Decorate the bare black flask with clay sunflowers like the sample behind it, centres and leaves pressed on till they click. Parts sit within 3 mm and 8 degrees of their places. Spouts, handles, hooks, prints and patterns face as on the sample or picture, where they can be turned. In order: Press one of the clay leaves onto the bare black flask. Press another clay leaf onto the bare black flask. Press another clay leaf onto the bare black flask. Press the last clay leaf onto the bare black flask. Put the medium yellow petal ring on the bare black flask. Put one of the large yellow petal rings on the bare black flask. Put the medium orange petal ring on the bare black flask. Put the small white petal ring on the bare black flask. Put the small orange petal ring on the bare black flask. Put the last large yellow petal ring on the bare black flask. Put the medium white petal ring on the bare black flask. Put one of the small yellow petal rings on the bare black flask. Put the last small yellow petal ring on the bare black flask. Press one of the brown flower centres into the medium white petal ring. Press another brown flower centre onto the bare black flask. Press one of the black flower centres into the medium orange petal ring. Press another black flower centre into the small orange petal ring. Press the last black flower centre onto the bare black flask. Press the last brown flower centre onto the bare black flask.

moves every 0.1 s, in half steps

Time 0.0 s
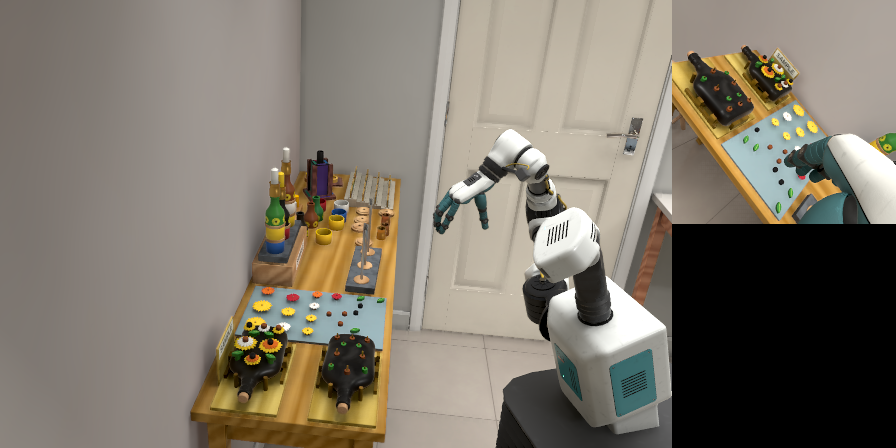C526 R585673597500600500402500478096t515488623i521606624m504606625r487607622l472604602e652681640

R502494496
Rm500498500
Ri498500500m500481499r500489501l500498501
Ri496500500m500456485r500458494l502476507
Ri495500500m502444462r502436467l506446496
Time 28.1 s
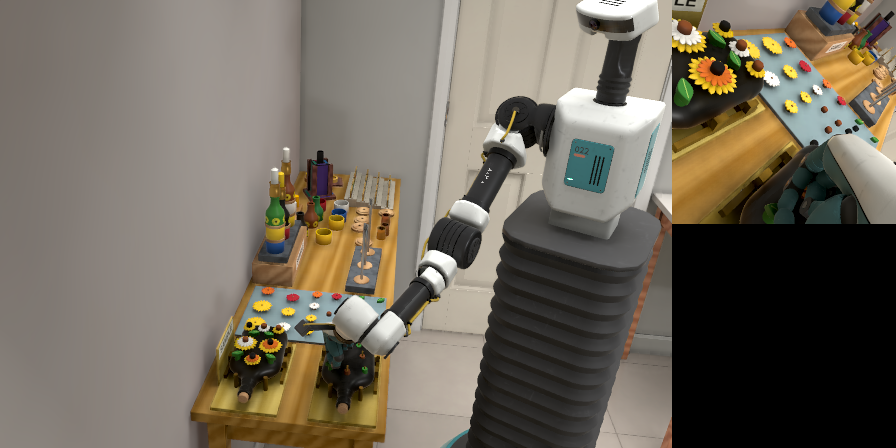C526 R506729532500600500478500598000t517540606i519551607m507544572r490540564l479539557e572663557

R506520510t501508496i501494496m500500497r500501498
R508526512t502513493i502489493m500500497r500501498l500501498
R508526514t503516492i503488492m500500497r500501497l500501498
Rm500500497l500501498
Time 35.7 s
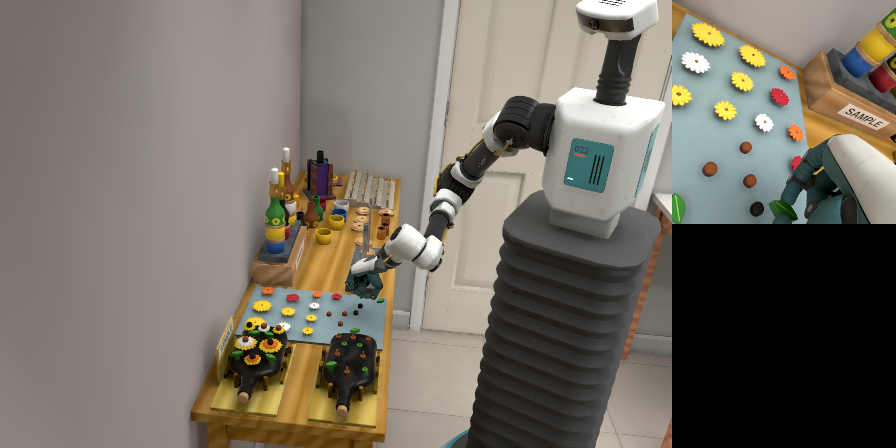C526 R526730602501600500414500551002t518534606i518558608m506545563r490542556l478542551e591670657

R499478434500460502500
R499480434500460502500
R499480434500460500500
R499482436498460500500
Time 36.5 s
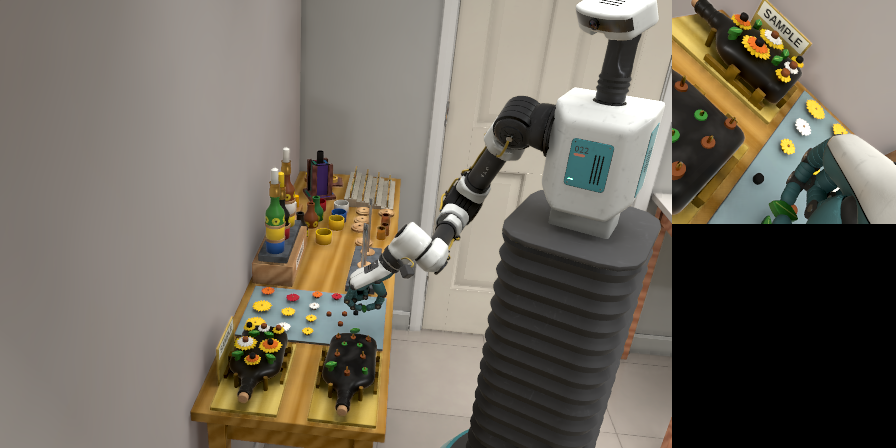C526 R525724577500600500400500497002t518534606i518558608m506545563r490542556l478542551e595678645

R499490434500460500500
R499490436500462500500
R499490438498462500500
R499492436498460500500
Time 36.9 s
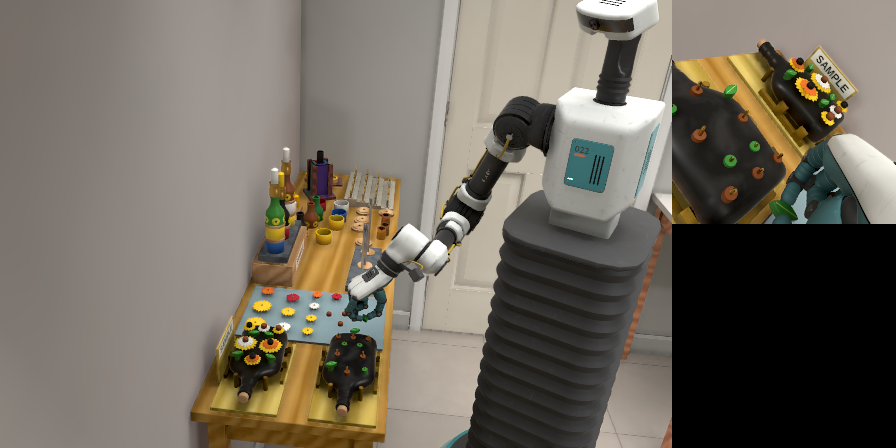C526 R525722564500600500405500470002t518534606i518558608m506545563r490542556l478542551e595682638

R499494436500460500500
R499494436500460500500
R499494436500460500500
R499496436500460500500t501504499i501495497r499501500
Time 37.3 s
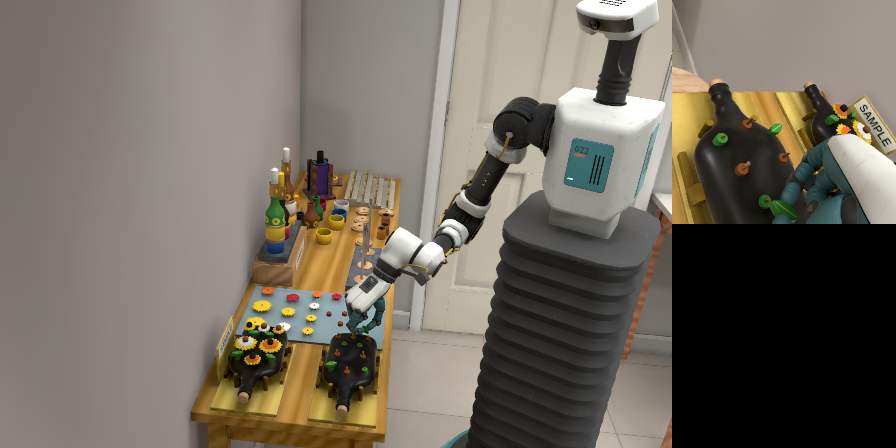C526 R524722553500600500415500448002t518534606i518558608m506545563r490542556l478542551e593685629

R499498436500460500500
R499500438498460500500
R499500438498460500500
R499502442500464500500
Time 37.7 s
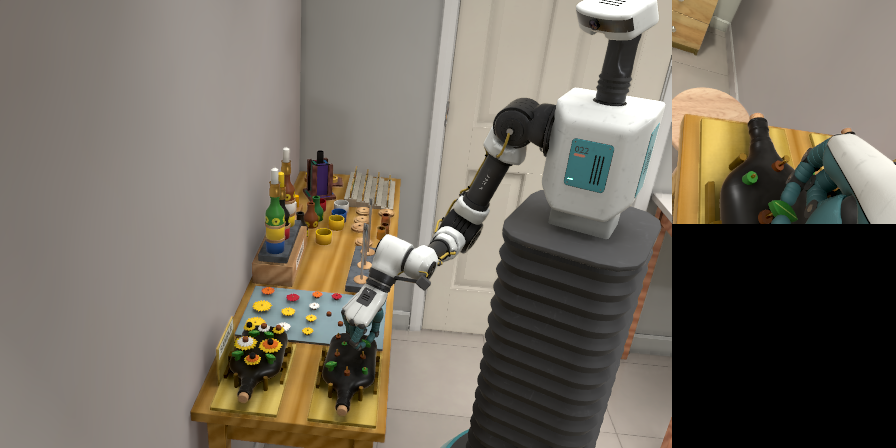C526 R524722540500600500433500426003t518534607i519558608m506545563r489543556l478542551e590686619

R499502446500468500500
R501504454500472500500
R501504464500478500500
R502506478500484500500
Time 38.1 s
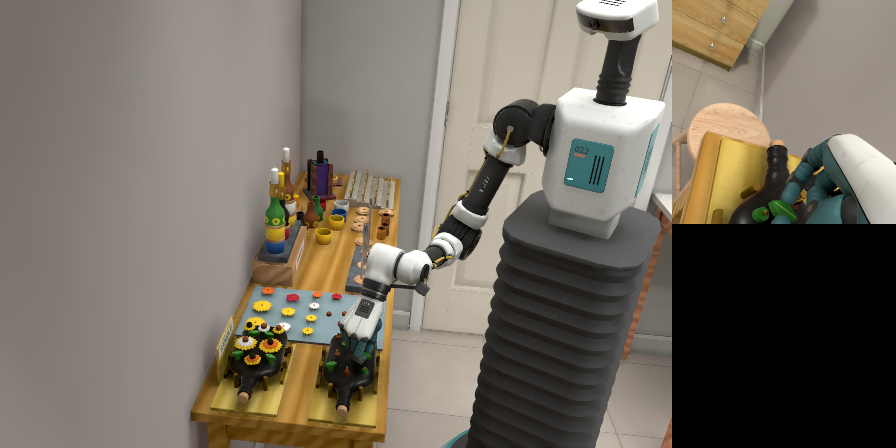C526 R523724530500600501450501413003t518534607i519558608m506545563r489543556l478542551e587687611

R502506486498490500500
R502506494
R500504498
hold
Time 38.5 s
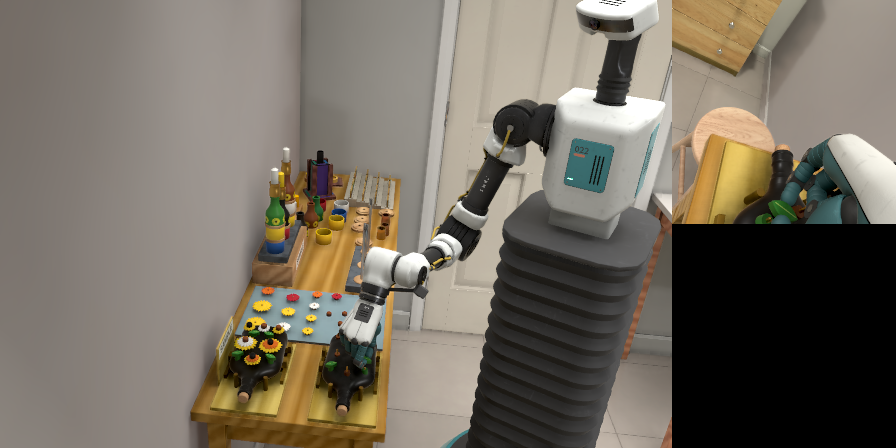C526 R523725529500600500453500412003t518534607i519558608m506545563r489543556l478542551e586687609

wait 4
R504496500
hold
hold
R502498500
hold
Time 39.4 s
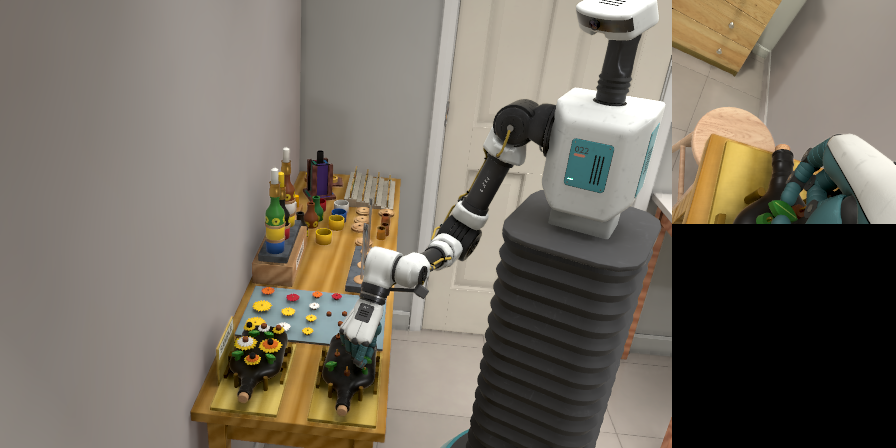C526 R524725529500600500453500412003t518534607i519558608m506545563r489543556l478542551e587687610

hold
R500498500500496500500
R500498500500494500500
hold
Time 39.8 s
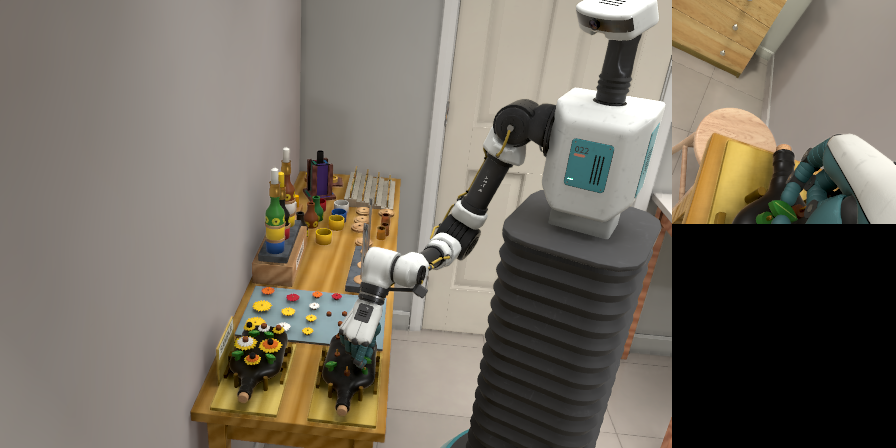C526 R523725529501600500455500411003t518534607i519558608m506545563r489543556l478542551e586686610

hold
R502502500502498502500
R502508500
R502512500
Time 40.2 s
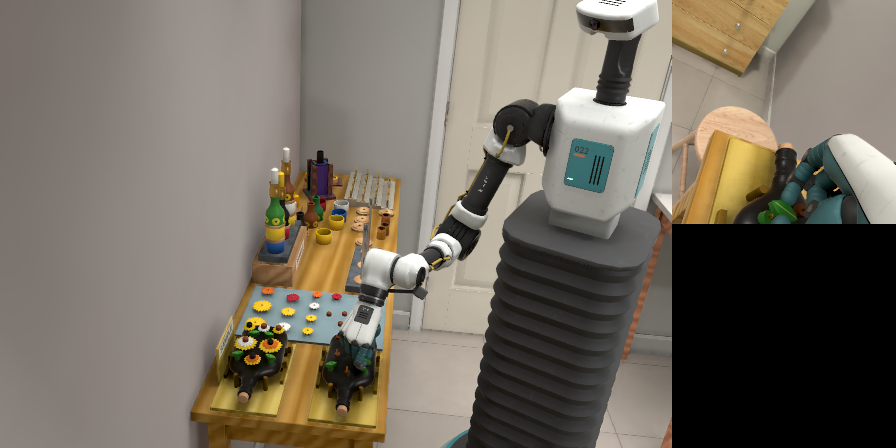C526 R523727529500600500456500410003t518534607i519558608m506545563r489543556l478542551e586686610

R500512500
R500510502
R502508500
R502508500
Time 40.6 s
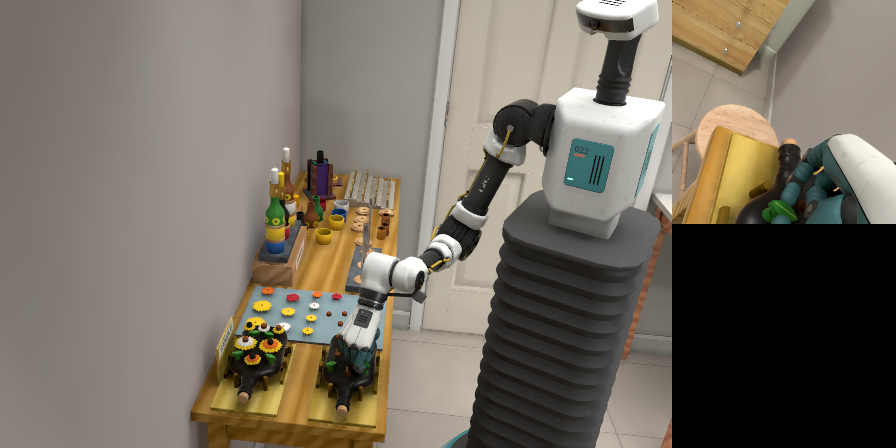C526 R523729530500600500456500410003t518534607i519558608m506545563r489543556l478542551e586687610

R502508500
R502504500
hold
R502498498
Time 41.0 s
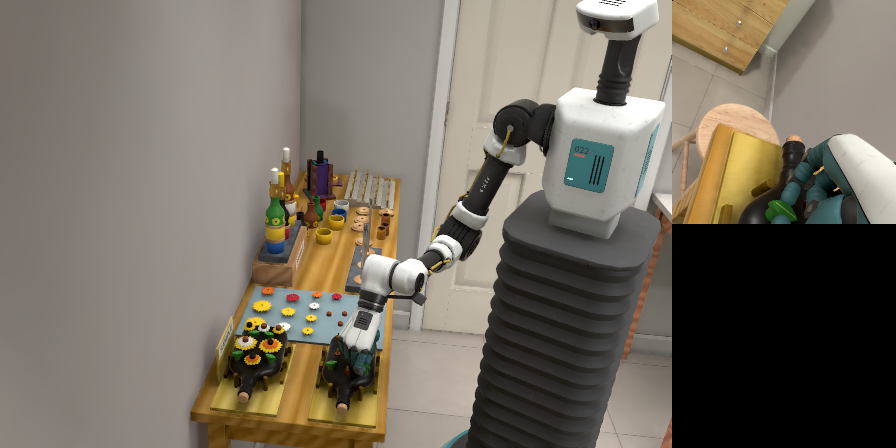C526 R523731530500600501456500410003t518534607i519558607m506545563r489543556l478542551e587687610

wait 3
Rt500503499i500497499
Rt500501500i500499500
Rt500499500i500501500
Rt500497500i500503500
Rt500497500i500503500
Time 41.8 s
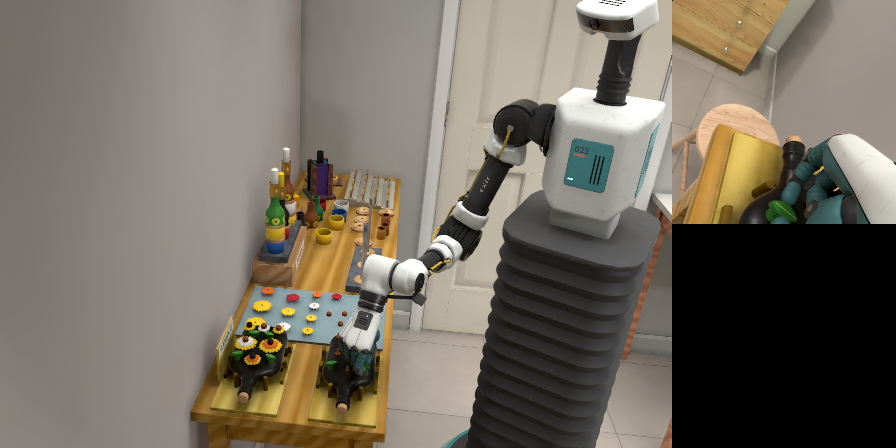C526 R523731530500600500456500410005t518532607i518559608m506545563r489543556l478542551e587687609

Rt500497500i500503500
Rt500499500m500499502r500499502l500499501
Ri500502500m500499506r501497503l500499503
R502496500m500498507r500498506l501498506
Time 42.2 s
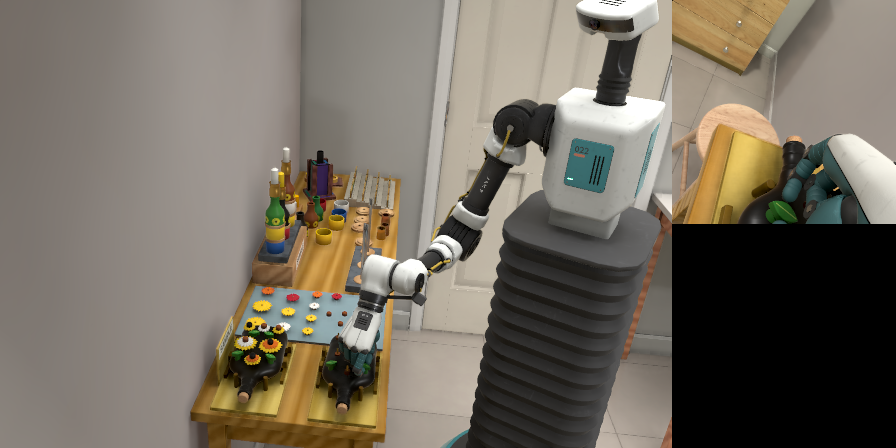C526 R523731530500600501456500410009t518530607i518562608m506544565r490542558l478541552e587687609

R502486500t500501500m500499507r500500504
R502478500i499500500m500500505r500500503l500499502
R502480500m500501504r500500502l500500502
Rr500500502
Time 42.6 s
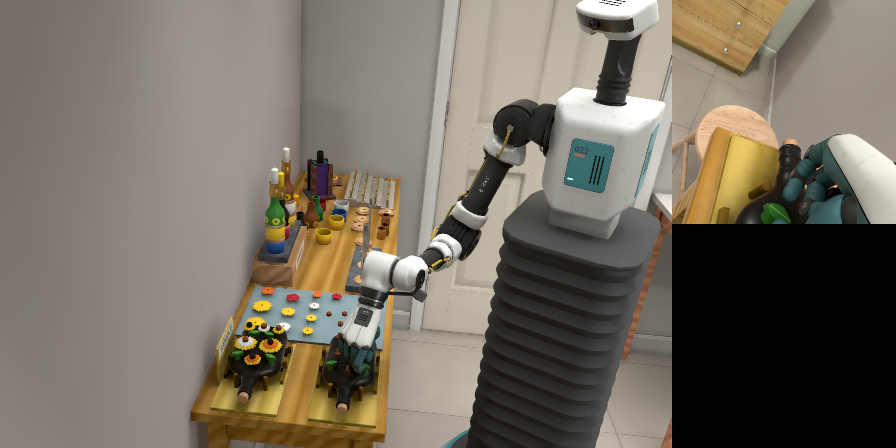C526 R523728530500600500456500410008t518530607i518563608m506543573r490541562l478539556e586687610

Rr500500502
Rr500500502l500500502
Rr500500502
R502498498500502500500t500505500i501495500l501500502
R502496494500506500500
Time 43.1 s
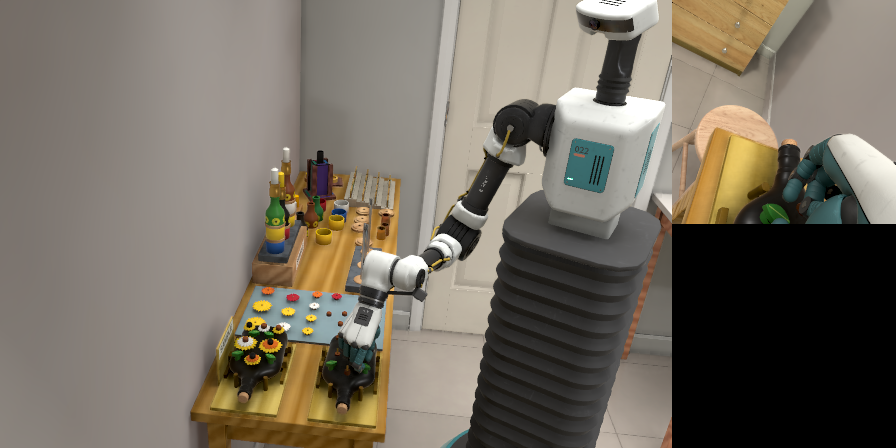C526 R523728530500600501456500410007t518531607i518563608m506543574r490541565l478539559e586687610

R502496494500508500500i501495500
Ri500495500r500499500
R502498498i500495500
Rt499496500i500495500
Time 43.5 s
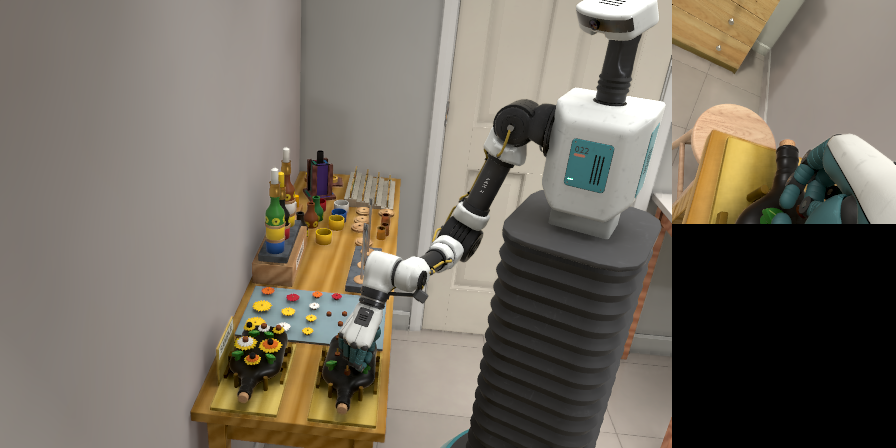C526 R523728529500600501452500412000t518536607i518556608m506544574r490540566l479539560e587687609

Rt499498499i500499499
Rt500504497i501496497m500500499r500500499l500500499
Rt500504500i500497500m500500501r500500501l500499500
Rt500504500
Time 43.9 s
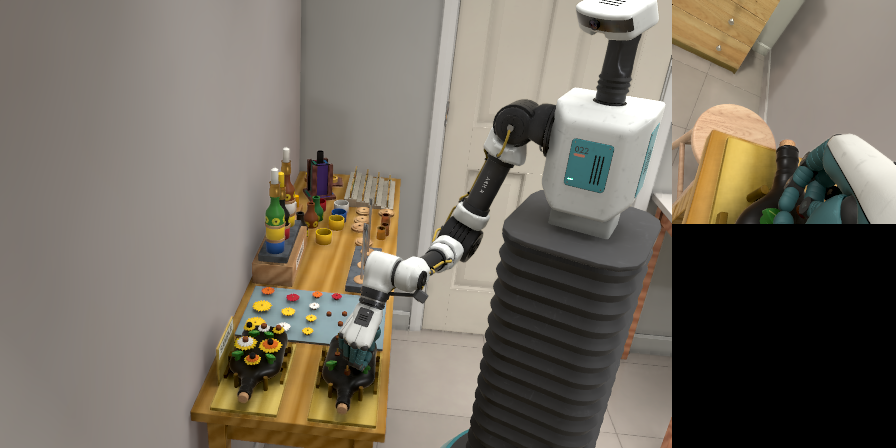C526 R523728529500600501452500412000t518537605i519552607m506543573r490540565l479539559e587687609

Rt500503501m500500501r500500501
Rt500504501i500499500
R502498500t500504500
R502502500t500501499i500498498l500501500
